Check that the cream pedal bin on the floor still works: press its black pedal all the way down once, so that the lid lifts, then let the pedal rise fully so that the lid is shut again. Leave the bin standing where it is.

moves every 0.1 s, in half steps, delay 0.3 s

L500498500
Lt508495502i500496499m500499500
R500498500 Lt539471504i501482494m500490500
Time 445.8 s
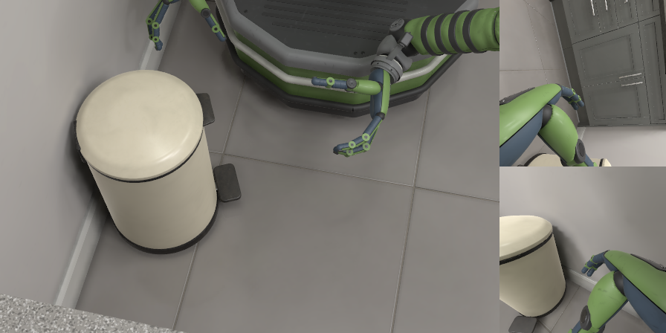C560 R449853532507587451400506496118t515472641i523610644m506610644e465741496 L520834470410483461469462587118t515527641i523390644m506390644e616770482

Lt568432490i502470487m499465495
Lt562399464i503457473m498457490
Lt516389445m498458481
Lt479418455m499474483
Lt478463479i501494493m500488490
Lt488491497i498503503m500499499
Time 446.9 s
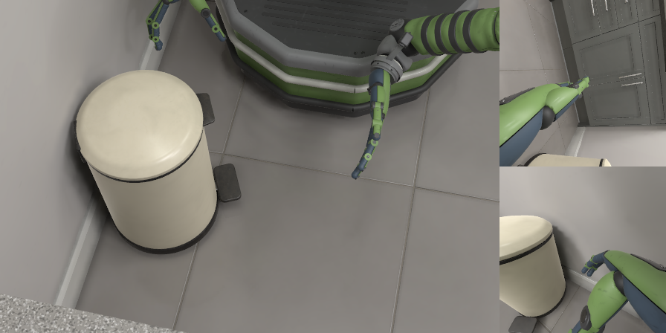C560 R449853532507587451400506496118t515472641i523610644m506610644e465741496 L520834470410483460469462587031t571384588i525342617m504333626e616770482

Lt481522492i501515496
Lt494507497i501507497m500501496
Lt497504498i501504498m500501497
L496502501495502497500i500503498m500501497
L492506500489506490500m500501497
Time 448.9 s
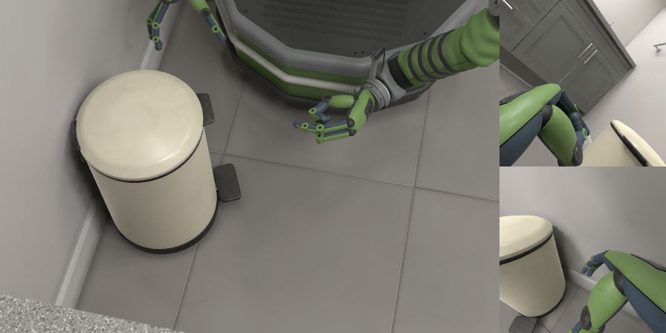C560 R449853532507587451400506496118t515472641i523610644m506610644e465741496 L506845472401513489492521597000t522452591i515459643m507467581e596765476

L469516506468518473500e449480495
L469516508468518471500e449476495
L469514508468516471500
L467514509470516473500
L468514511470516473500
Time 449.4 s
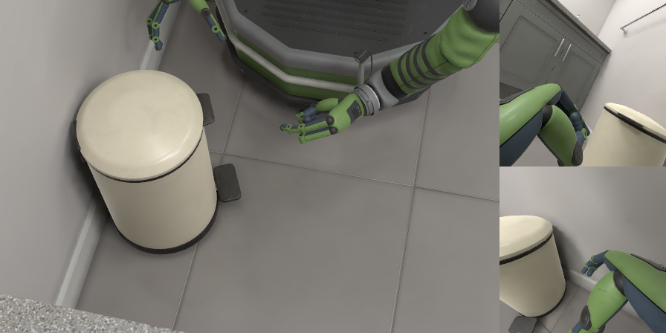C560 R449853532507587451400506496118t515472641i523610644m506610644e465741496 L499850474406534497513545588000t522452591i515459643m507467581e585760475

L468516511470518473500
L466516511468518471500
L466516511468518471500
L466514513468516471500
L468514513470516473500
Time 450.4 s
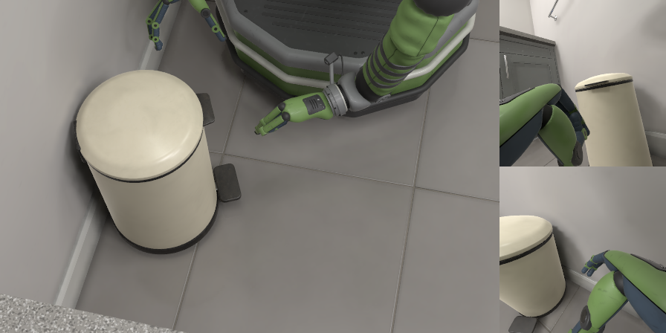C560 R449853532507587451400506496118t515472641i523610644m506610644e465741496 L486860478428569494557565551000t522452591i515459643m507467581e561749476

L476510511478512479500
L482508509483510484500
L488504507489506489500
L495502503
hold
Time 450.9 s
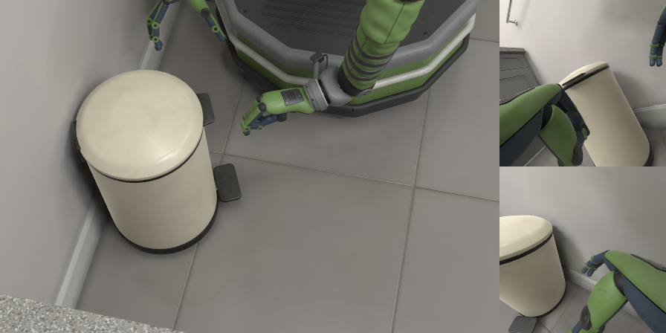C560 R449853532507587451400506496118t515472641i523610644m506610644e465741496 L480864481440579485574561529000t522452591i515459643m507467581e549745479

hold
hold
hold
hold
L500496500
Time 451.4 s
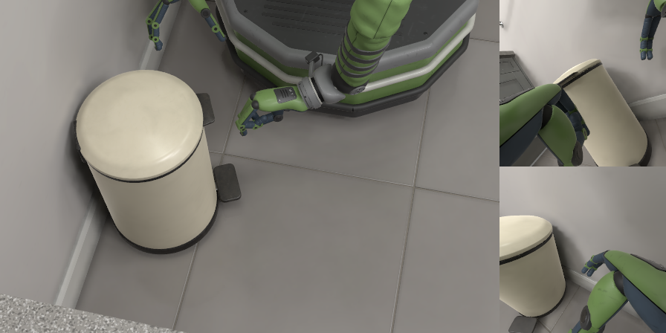C560 R449853532507587451400506496118t515472641i523610644m506610644e465741496 L478865481444581483578558524000t522452591i515459643m507467581e546743481

hold
hold
hold
R501500502 L501500502
R501508502e500510500 L501506502e495510503
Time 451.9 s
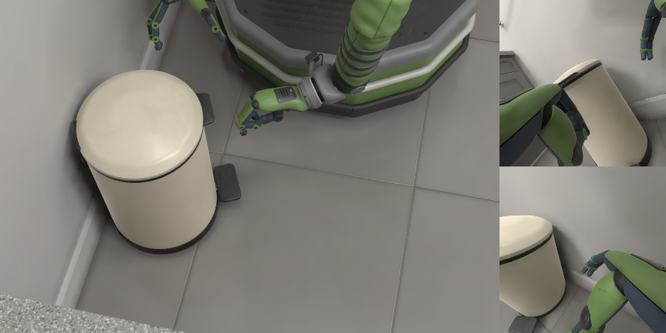C560 R449853532507587451400506496118t515472641i523610644m506610644e465741496 L478865481444581483578558524000t522452591i515459643m507467581e546743481

R500522500e500522500 L501520502e495522503
R500536500e500538500 L500536500e497540503
R500550500e500550500 L500552500e501554502
R501560502e499560502 L500560500e501564502
R500558500e499558502 L500556500e501560502
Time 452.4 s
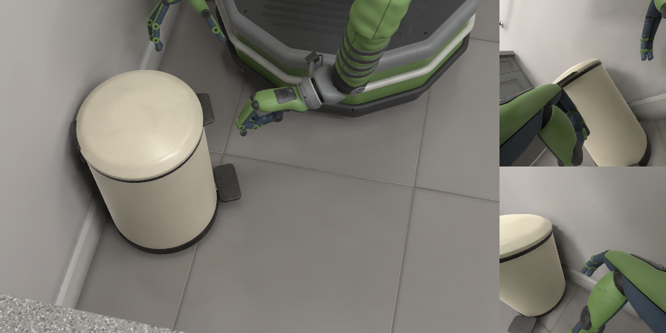C560 R449854532507587451400506496118t515472641i523610644m506610644e465742496 L478866481444581483577559524000t522452591i515459643m507467581e545744481

R501552502e500552500 L500552500e501554502
R501544502e500546500 L502544499e500548500
R501544502e500546500 L502544501e500548500
R500544500e500546500 L501544502e500548500
R500544500e500546500 L500544500e500548500
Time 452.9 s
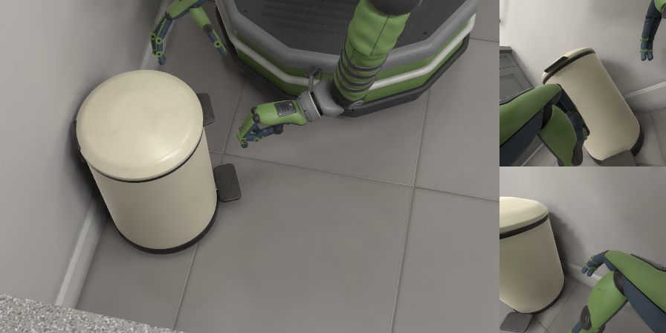C560 R449867532507587451400506496118t515472641i523610644m506610644e465754497 L478878481444581483577558524000t522452591i515459643m507467581e545757481

R500546500e500546500 L500546500e500550500
R500544500e500546500 L500544500e500548500
R500546500e500548500 L500546500e500550500
R500540500e499544498 L500540500e499544498
R500530500e501534498 L500530500e499534498
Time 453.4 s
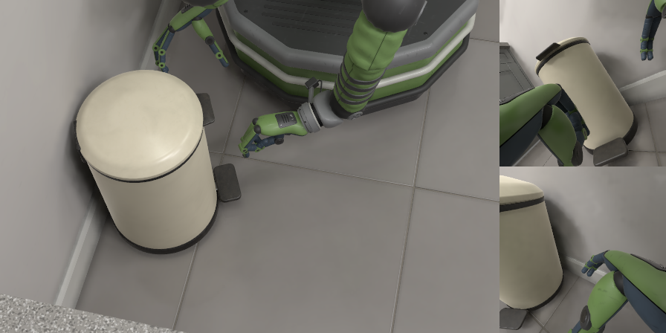C560 R449876532507587451400506496118t515472641i523610644m506610644e465765497 L478888481444581483577559524000t522452591i515459643m507467581e545767481

hold
R502504499
hold
hold
hold
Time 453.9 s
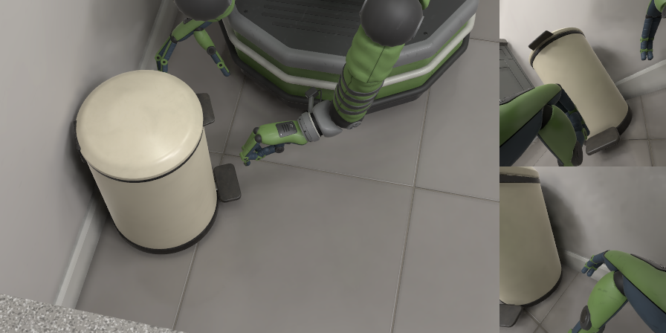C560 R449885532507587451400506496118t515472641i523610644m506610644e465773496 L478897481444581483578558524000t522452591i515459643m507467581e545775481

L498502501
L482508494
L464520489
L449536487
L446552485498500501500
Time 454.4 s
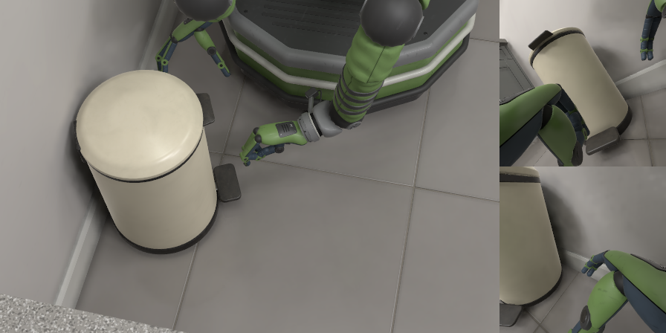C560 R449885532507587451400506496118t515472641i523610644m506610644e465773496 L478897481444581483578558524000t522452591i515459643m507467581e545775481

L458556489
L476554494
L489544499
L498536499
L500530500
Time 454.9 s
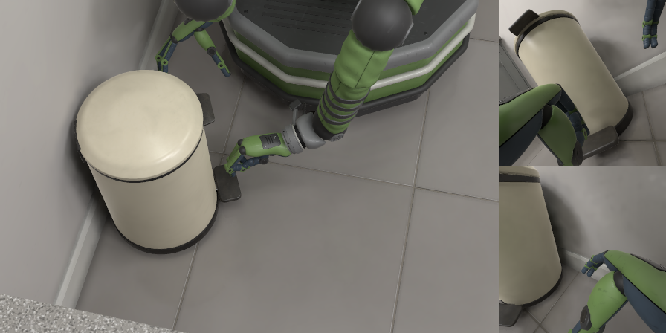C560 R449885532507587451400506496118t515472641i523610644m506610644e465773496 L469906478444581483577559523000t522452591i515459643m507467581e542785485

L502532499i500500501
L502540499
L502542499
L502542499
L502538499i500500501
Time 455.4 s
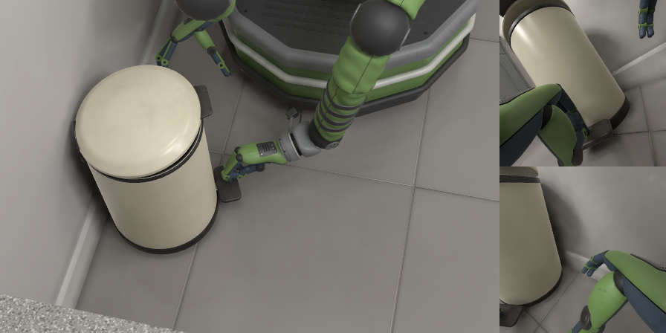C560 R449885532507587451400506496118t515472641i523610644m506610644e465773496 L467912478443580482577560523000t522452591i515459642m507467581e542792488

L502536499i499499501
L500532500
hold
hold
hold
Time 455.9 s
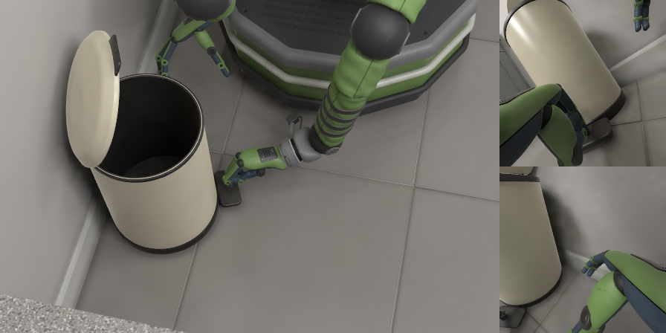C560 R449885532507587451400506496118t515472641i523610644m506610644e465773496 L467917478443580482577560523000t522452591i516459643m507467581e543797490

L500510500i500500502
L500496500
L499482498
L499470498
L499462498i499499501
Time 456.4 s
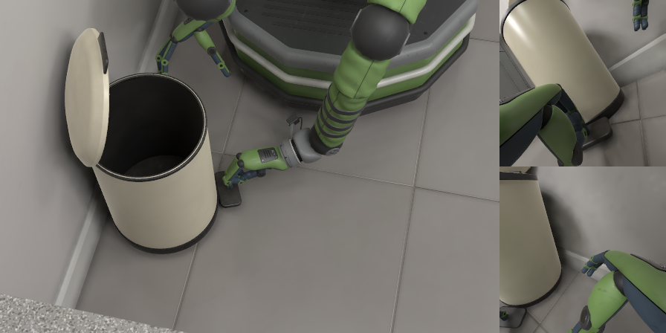C560 R449885532507587451400506496118t515472641i523610644m506610644e465773496 L467918478443580482577560523000t522452591i515458644m507467581e543798490

L500450500500500500500i499498501
L504442501e491444484
L514434498
L536424495i500499500
L558416493
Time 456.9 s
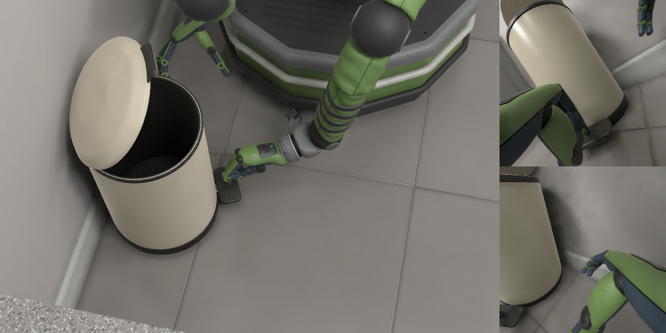C560 R449885532507587451400506496118t515472641i523610644m506610644e465773496 L467913478444581482577559523000t522452591i515458646m507467581e542791487

L580418491
L593428492
L595444491i500500499
L591456490
L577466492i500501499
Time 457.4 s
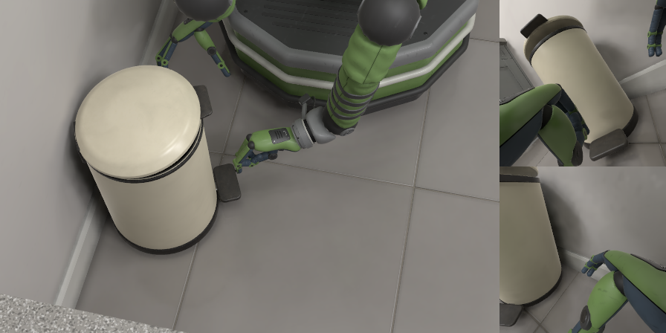C560 R449885532507587451400506496118t515472641i523610644m506610644e465773496 L474897477444581482577559524000t522452591i515456646m507467581e545774481

L561476494i500502499e529476486
L536486496e511488495
Le502498499
L504496499
hold
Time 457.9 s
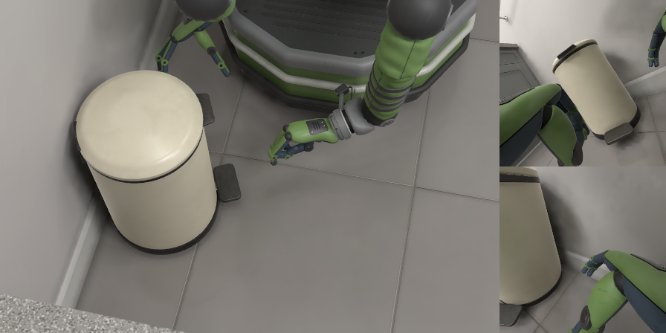C560 R449885532507587451400506496118t515472641i523610644m506610644e465773496 L495885475444581482577559524000t522452591i515457644m507467581e555763475

hold
hold
Lt500500510i499490503m500500505
Lt498513537i499469505m499494526
Lt495545551i503453503m497469550
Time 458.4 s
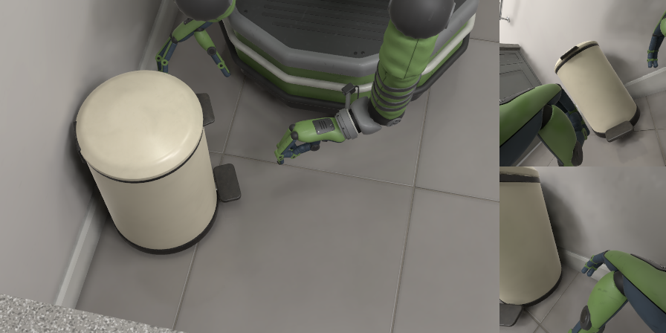C560 R449885532507587451400506496118t515472641i523610644m506610644e465773496 L497885475444581483577559524000t522452591i515458644m507467581e556763475

Lt494568537i505449498m496435553
Lt496557513i506469497m500431532
Lt498532498i506479496m503455510
Lt499512496m503482500
hold
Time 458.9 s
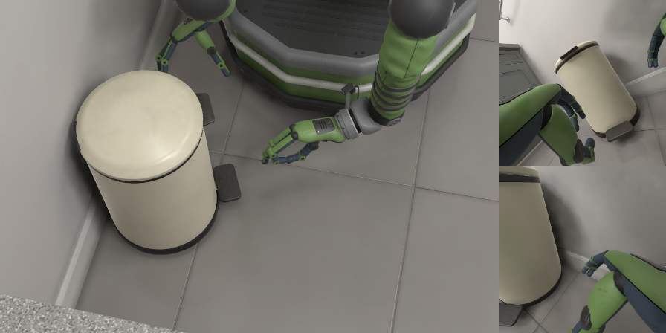C560 R449885532507587451400506496118t515472641i523610644m506610644e465773496 L497885475444581483577559524056t517494644i517411648m503435634e556763475

Lt500503499
hold
hold
hold
hold
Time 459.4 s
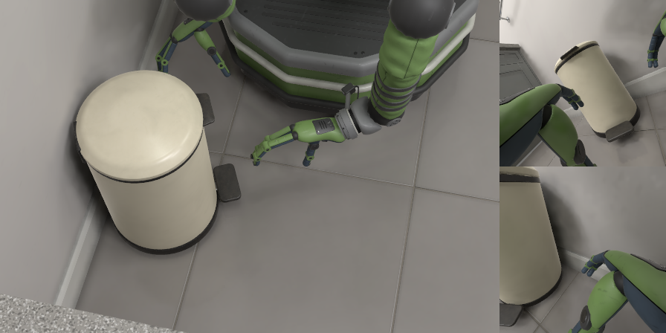C560 R449885532507587451400506496118t515472641i523610644m506610644e465773496 L497885475444581483577559524118t515527641i523390644m506390644e556763475

hold
hold
hold
hold
hold
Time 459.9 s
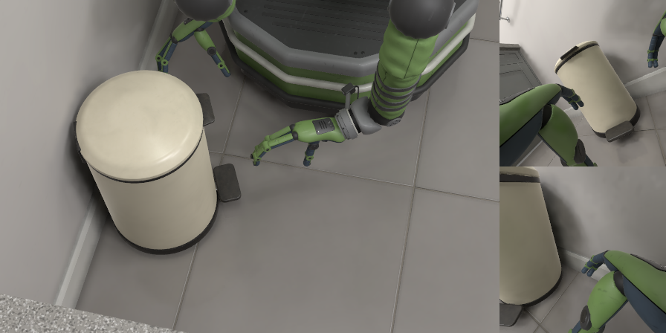C560 R449885532507587451400506496118t515472641i523610644m506610644e465773496 L497885475444581483577559524118t515528641i523390644m506389644e556763475

hold
hold
hold
hold
hold
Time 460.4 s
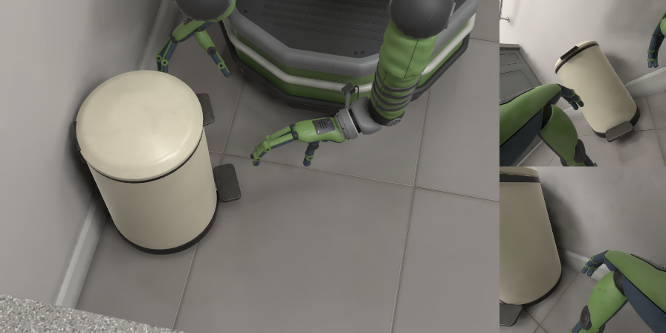C560 R449885532507587451400506496118t515472641i523610644m506610644e465773496 L497885475444581483577559524118t515528641i523390644m506389644e556763475

hold
hold
hold
hold
hold
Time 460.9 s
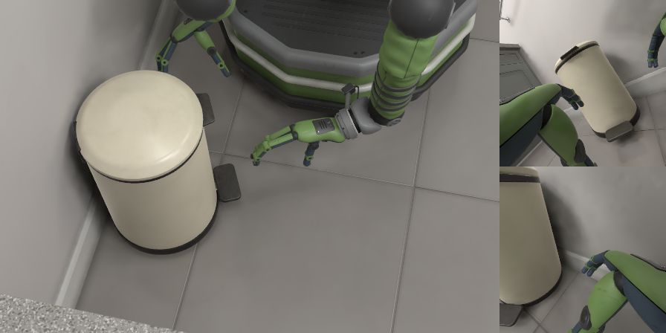C560 R449885532507587451400506496118t515472641i523610644m506610644e465773496 L497885475444581483577559524118t515528641i523390644m506389644e556763475

done
